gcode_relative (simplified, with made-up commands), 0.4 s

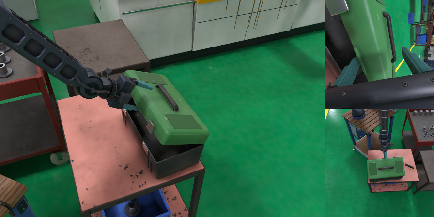R 470 723 878, 54 61 -58, 38 43 82, 90. Camera 833 8 1579, -26 68 -69, 92 38 2

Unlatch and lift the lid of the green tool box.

G91 G1 X21.6 Y24.3 Z23.6 A-12.9 B11.0 C-1.4 S90.0
